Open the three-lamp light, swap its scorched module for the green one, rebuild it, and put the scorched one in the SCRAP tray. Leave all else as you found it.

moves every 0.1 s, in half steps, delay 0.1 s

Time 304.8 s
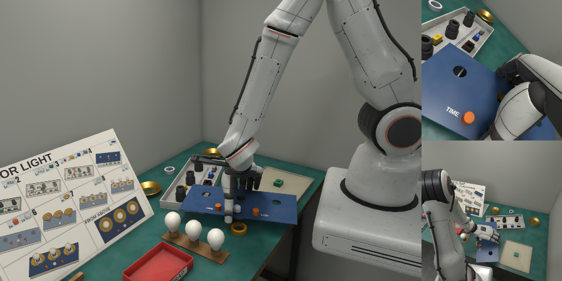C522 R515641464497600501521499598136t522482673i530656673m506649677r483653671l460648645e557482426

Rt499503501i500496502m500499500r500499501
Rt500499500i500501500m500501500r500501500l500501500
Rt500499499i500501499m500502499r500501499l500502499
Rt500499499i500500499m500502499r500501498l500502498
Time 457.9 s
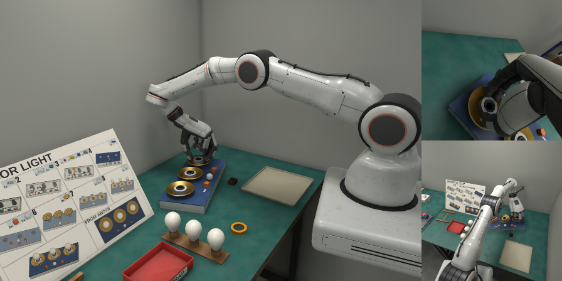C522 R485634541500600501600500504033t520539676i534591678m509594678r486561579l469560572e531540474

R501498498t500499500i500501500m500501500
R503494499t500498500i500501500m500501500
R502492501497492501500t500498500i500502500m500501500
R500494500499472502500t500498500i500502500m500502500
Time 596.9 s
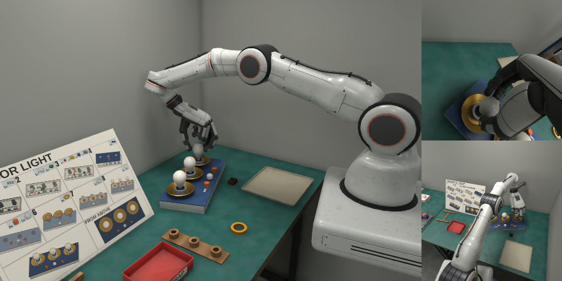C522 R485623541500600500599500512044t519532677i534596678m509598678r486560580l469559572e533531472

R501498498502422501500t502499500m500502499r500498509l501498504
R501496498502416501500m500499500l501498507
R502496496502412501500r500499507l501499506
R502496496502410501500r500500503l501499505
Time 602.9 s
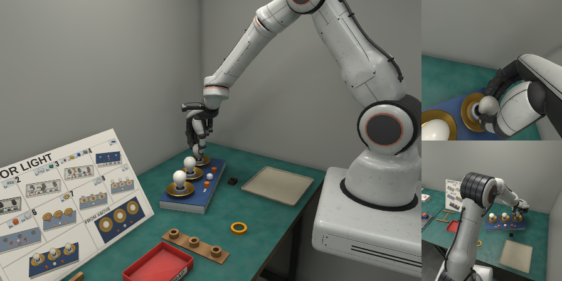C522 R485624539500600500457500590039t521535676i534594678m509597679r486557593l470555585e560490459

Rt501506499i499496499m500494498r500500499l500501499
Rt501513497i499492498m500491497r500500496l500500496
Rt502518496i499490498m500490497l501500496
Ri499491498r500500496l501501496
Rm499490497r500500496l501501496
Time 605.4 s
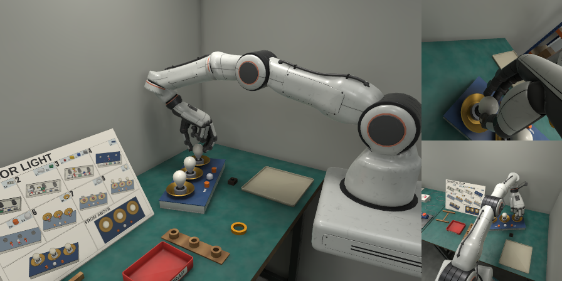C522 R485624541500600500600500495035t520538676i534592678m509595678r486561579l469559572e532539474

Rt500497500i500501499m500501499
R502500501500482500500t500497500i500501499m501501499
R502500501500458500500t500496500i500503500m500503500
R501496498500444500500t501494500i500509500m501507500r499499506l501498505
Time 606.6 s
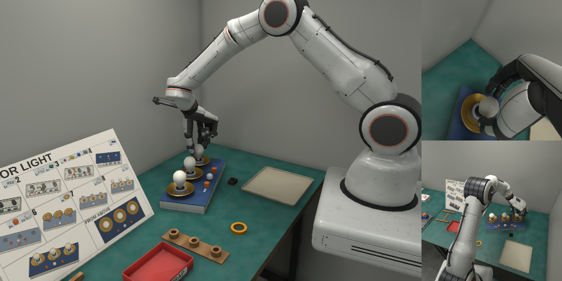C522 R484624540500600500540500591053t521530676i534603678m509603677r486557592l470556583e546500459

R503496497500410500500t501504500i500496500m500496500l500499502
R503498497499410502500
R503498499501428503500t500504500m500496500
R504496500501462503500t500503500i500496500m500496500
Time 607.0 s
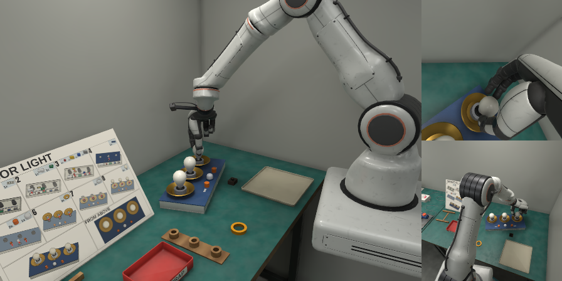C522 R484624539501600500472501596047t521532676i534600678m509600677r486557594l469555585e557491458

Rt500503500m500496500
Rt500503500i500497500m500496500
Rt500503500i500497500m500501500
Rt500499500i500497500
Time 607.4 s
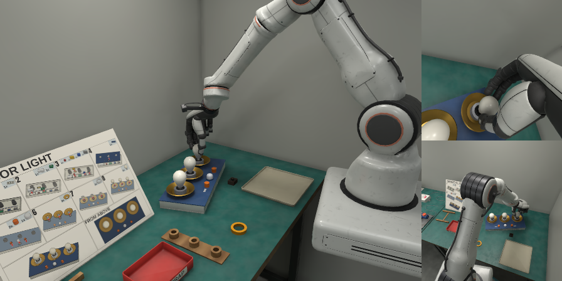C522 R484624539500600500457500590040t521535676i534596678m509596678r486557594l469555585e560490459

Ri500497500
R500498500500518500500i500496500
R500498500500554500500
R500498500500580500500t500506499i499499499m500498499r500500499l501500499
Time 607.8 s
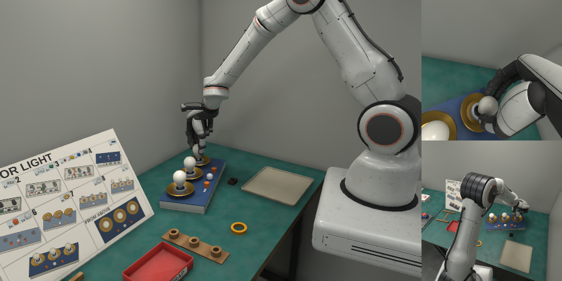C522 R485624540500600500462500592040t521534676i534593678m509598678r486557594l469555585e559490459

R502498501500590500500t501513498i499497499m500495499r500500496l501501496
R502500501501592498500t502520496i498494498m500492498
R502500501501592498500t502518496i499493498r500500496l501501496
R503500503501592498500t502519496i499491498m500493498r500500496l501501496
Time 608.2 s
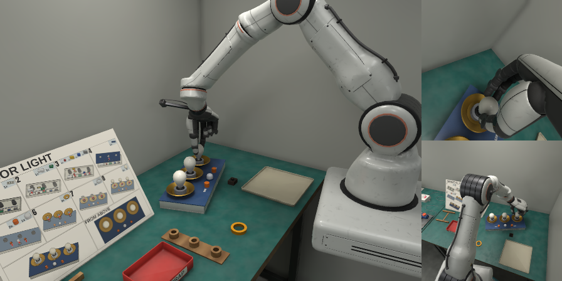C522 R484623540499600500525500597036t521537676i534592677m509595677r486557591l470556582e549497458

R504500502499592497500t502518496r500500496
R504500502499590497500r500501496l500501497
R502500501498586499500r499501496l500501497
R502500501498580499500
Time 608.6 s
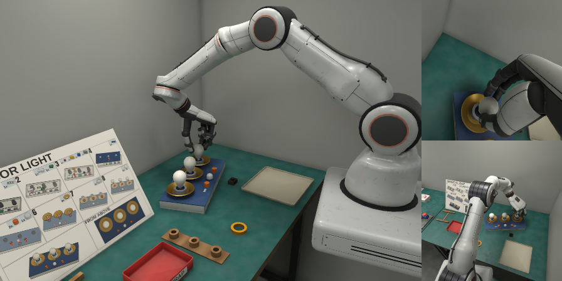C522 R485623541500600501581500558035t521537676i534591677m509595677r486557586l470557577e538513464

R503500499498572499500r499501496l500501497
R503500499497564501500
R503500499497552501500t502512497i499494498m500495498
R503500499499532502500t500503499i500498499m500498499r500500501l500500501
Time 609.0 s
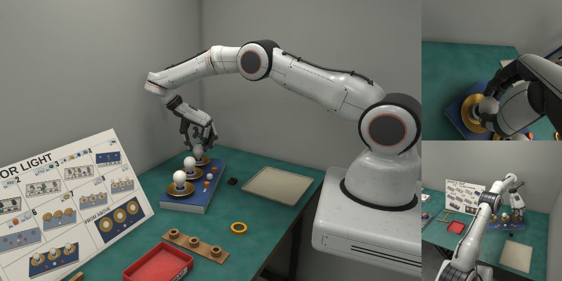C522 R485623541500600501600500507034t521538676i534592678m509595677r486558581l469559574e532533472

R501500498t500499500i500501500m500501500r500499502l500499502
Rt500498500i500501500m500501500
R501500498498494499500t500498500i500502500m500501500r500500501
R503500499498472499500t500497500i500502500m500502500
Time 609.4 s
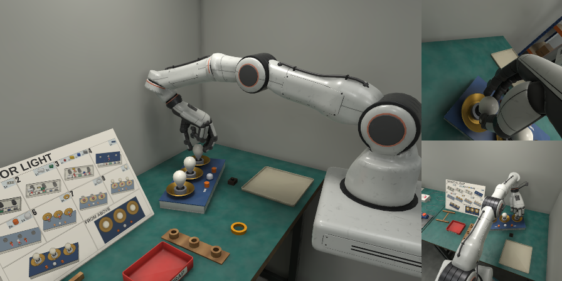C522 R485623541500600501600500493038t520536676i535594678m509597677r486557583l469558575e532540475

R503500499500450500500t500494500i499508500m500506500r500500502l501500502
R501496498502440501500t501495500i499508500m500508500r500498504l500500503
R500496496502432501500m500504500r500498504l500500504
R499496497502422501500r500500503
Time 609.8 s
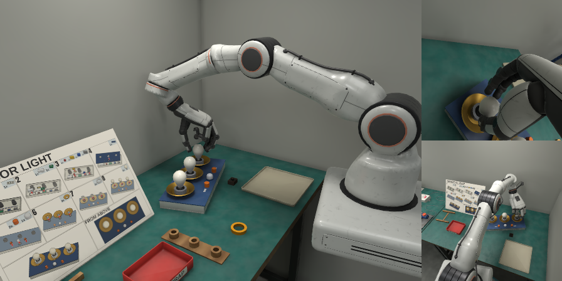C522 R485624541500600500597500525050t521531676i534601678m509603677r486557585l469558577e533527470

R499494497502416501500r500500503l500500502
R501494498502412501500r500500503l500500502
R502496496502410501500r500500503l500500502
R502496496502410501500r500500503
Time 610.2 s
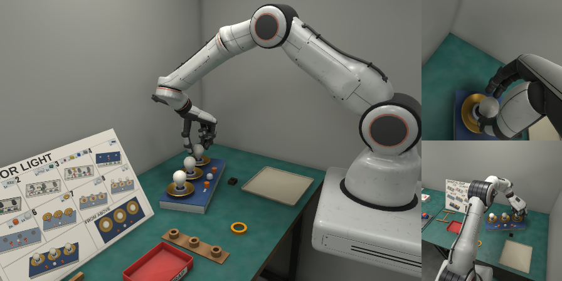C522 R485624541500600500564500577052t521530676i534603678m509604677r486556590l469558581e541507462

R502496496502408501500r500501502l501499501
R502496496499410502500t500501500m500499500r500501502l502498503
R502498494499410502500t500504500i500496500m500496500
R503498497501412503500
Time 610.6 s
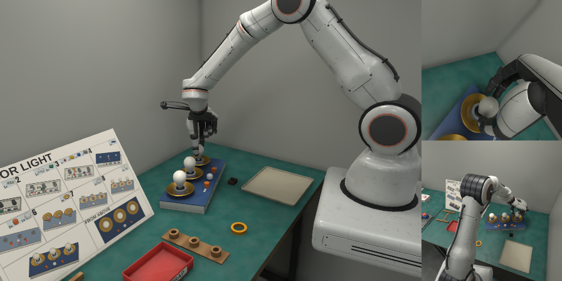C522 R484624540501600500500500600052t521530676i534603678m509604677r486557593l469557583e553494458

R503496497501442503500t500504500m500496500
R503494499498478504500t500503500i500496500m500496500
Rt500503500m500496500
Rt500503500i500497500m500496500
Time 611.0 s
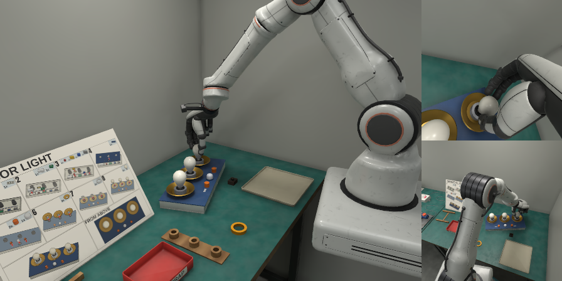C522 R484624539501600500457500590042t521535676i534598678m509598677r486557594l470556585e560490459

Rt500504500i500497500m500496500
Rt500499500i500497500m500501500
R503498499500504500500i500497500
R502500501500532500500i500496501
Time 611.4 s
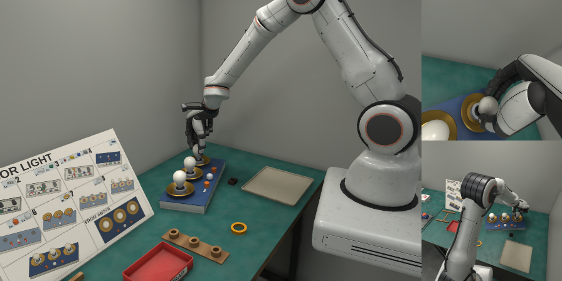C522 R485624540500600500457500590039t521535677i534594678m509597678r486557594l470556585e560490459

R500500500500566500500t500504500i499500500m500498500
R500500500501584498500t501511498i499498499m500495499r500501497l500500498
R502500501501590498500t502518497i499495498m499492498r500500496l500500496
R502498501501592498500t502520495i499492497m499492497r500500496l501500496
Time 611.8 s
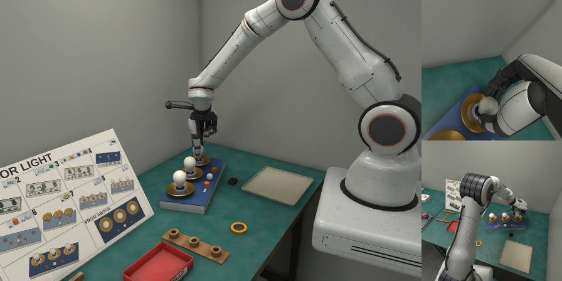C522 R484624540499600499506501600037t521536677i533593678m509595678r486557592l470556583e554493458

R502498501501592498500i499492498r500500496l501501496
R502498501501590498500t502520495i499492498m500492497r500500496l501501496
R501498503499592497500r500501496
R502498501499588497500r500501496l500501497
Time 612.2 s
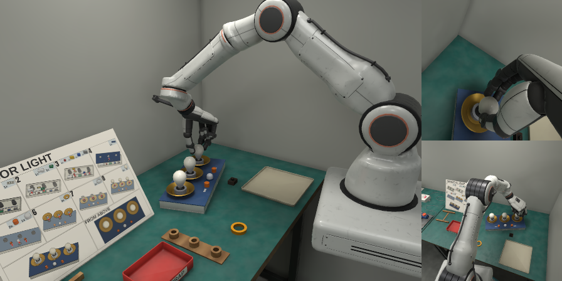C522 R485624540499600501569500572035t521537677i534592677m508594677r486557587l470557578e542505461

R502498501498584499500r500501496l500501497
R502498501498576499500
R502498501498566499500r499501497l500501497
R502498501499560502500
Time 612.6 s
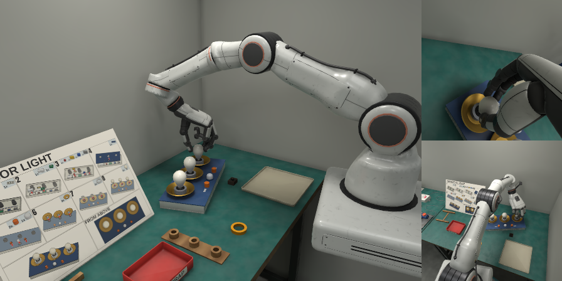C522 R485624541501600501598499519034t521538676i534592677m508595677r486558582l470558575e534526469

R503498499499544502500t501509498i499496499m500496499r500501499l500500499
R503500499497522501500t500499500i500499500m500499500r501499502l500499502
Rt500499500i500501500m500501500
R501500498t500498500i500501500m500501500
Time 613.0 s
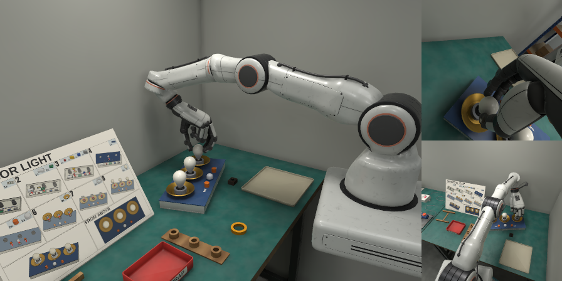C522 R485624541500600500600500493037t520536677i534593678m508596678r487558582l469558574e532540475

R501498498500486500500t500498500i500502500m500502500l501500500
R501498498500462500500t500497500i500503500m500502500
R501498498502446501500t501494500i500509500m500507500r499499503l500500502
R501496498502438501500i500508500m500507500r499500506l500500504
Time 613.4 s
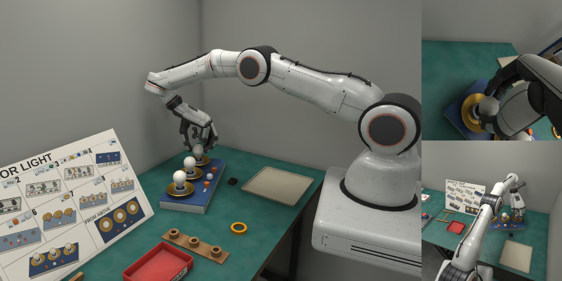C522 R485624541501600500599500512042t520534676i534596678m508598678r487557583l470558575e532535473

R501496498502428501500t501497500m500504500r499499505l500499505
R501496498502418501500l500500504
R502496496500414500500r500500503l500500502
R501496498502412501500r500500503l500500502
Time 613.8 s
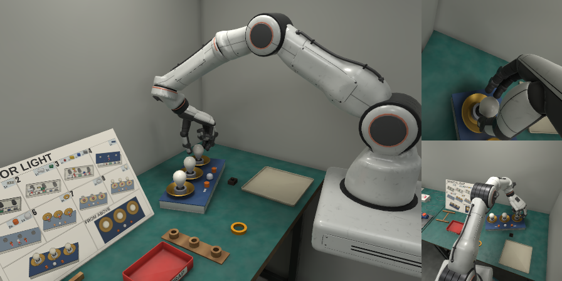C522 R485624541500600500577500564053t521530676i534603678m508604678r486556589l469557580e537514465

R501496498502408501500r500500503l500500502
R502496496502410501500r500500503
R502496496502410501500r500501502l501499501
R502498494499410502500t500504500i500497500m501496500l501498502
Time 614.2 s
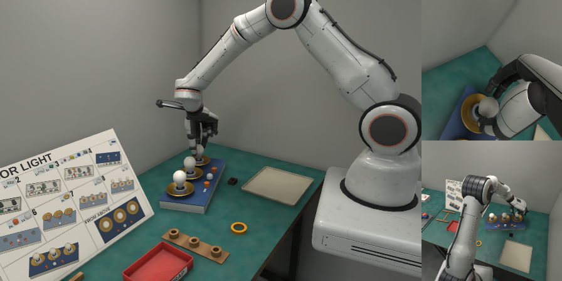C522 R484624540501600500518500598053t521529676i534603678m508604678r486556593l469557583e548498459

R504498495499410502500t500505500i500496500m501495500
R505496498501422503500i500496500m500495500
R503496499501458503500t500504500i500496500m500495500
Rt500503500i500496500m500495500
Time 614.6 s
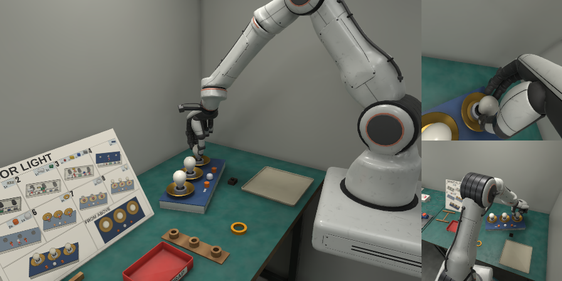C522 R485624539501600500459500591043t521534676i534599678m509598678r486557594l470555584e559490459

Rt500504500i500496500m500495500
R502496501499500502500t500499500i500496500m500501500
Ri500496500
R503498499i500496500
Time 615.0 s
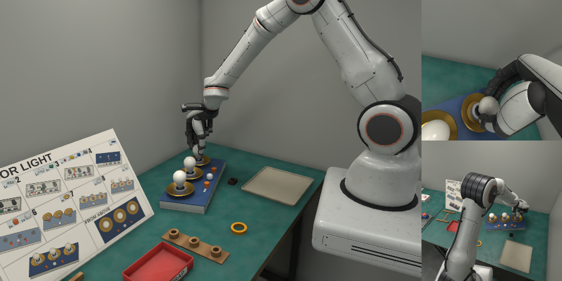C522 R484624539500600500457500590039t521535677i534594678m509597678r486557594l470555584e560490459

R503498499500512500500i500496500
R502498501500546500500t500505499i499499499m500497499
R500500500500576500500t501509499i499497499m500495499r500500496l501501497
R502500501501588498500t501513497i499495498m500494498l501501496
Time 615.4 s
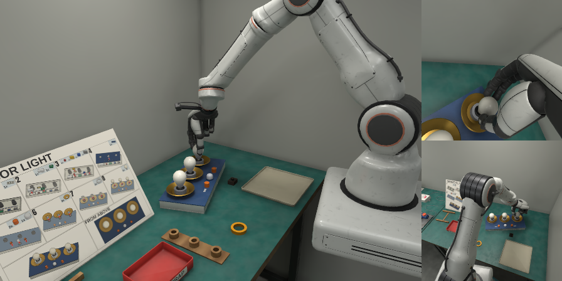C522 R484624540499600499479500598038t521535676i534592678m509596678r486557593l470555584e558491459

R502498501501590498500t502514497i499494499m500494498r500500496
R502500501501592498500t502516496i499493498m499494497r500500496l501501497
R501498503501592498500t502518496i498492498m499493498r500500496l501501497
R501498503499592497500r500501496l500501497
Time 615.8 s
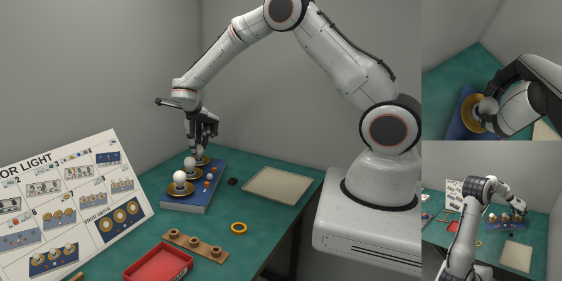C522 R485624540499600500546500589035t521537676i534591678m509594677r486557588l470557579e547499459

R502500501499590497500r500501496l500501497
R502500501498586499500i499493498r500501496l500501497
R502500501498582499500
R502500501498572499500r499501497l500501497
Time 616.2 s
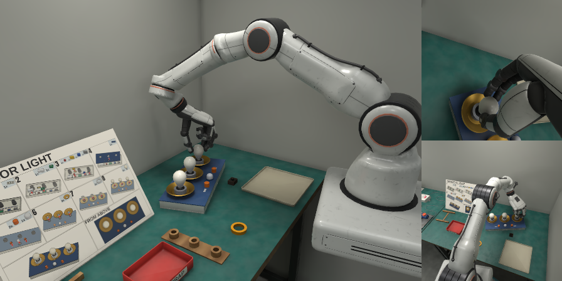C522 R485624541500600501591500541034t520537676i534591678m508595677r486558583l470558575e536517466

R502500501498564499500
R503500499499558502500t502513497i499494498m500494498
R503500499499536502500t501505499i500497499m500498499r500500501l500500501
R501500498499514502500t500499500i499500500m500501500l500499502
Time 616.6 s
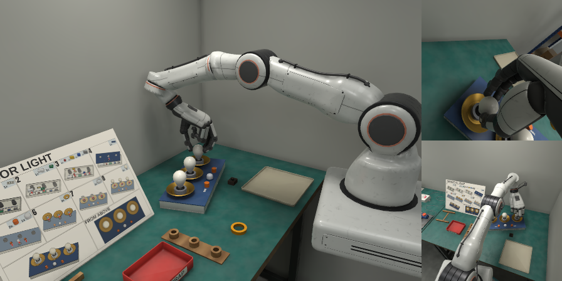C522 R485624541500600501600500495034t520538676i534592678m508595678r486559581l469559573e532537474

Rt500498500i500501500
R501500498499496502500t500498500i500501500m500501500
R503500499498476499500t500497500i500502500m500502500l501500500
R502498501500454500500t500495500i500506500m500505500r500499501l501500501
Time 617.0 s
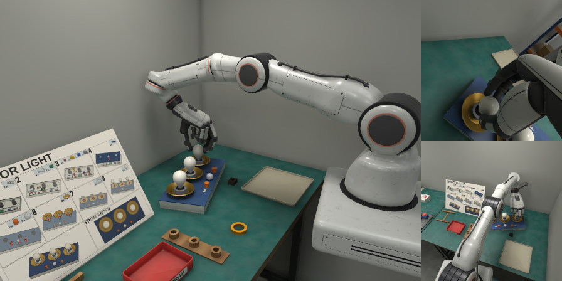C522 R485624541500600500600500496039t520536676i534594678m508597678r486558582l469558575e532540475

R500496500502442501500t501494500i500509500m500507500r500501505l501498504
R500494496502434501500t501496500i500507500m501504500r500500506l500499504
R502496496500424500500r500499503
R501496498500416500500r500500503l500500502
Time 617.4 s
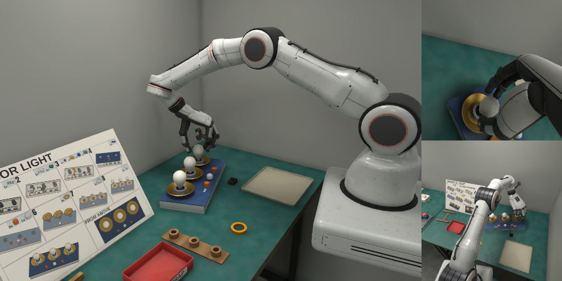C522 R485624541500600500591500542052t521530676i534603678m509604678r486558587l469557579e534522468

R501496498502412501500r500500503l500500502
R501496498502410501500r500501504l501500502
R502496496502410501500r500500503l501500502
R502496496502410501500r500500503l501500502
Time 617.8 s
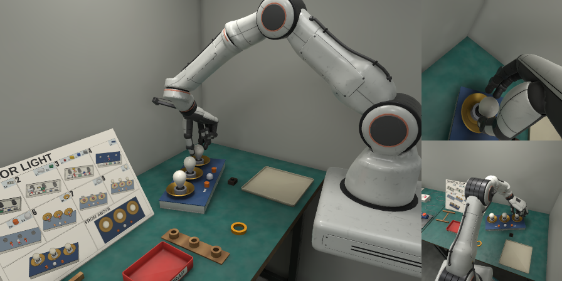C522 R484625541501600499545500590052t521530676i534603678m509603678r486558591l469557581e543504461

R502496496501410503500r500499502l501498503
R502496496501408503500t500504500i500496500m500495500
R503496497501408503500
R503496497501434503500t500504500i500496500m500495500
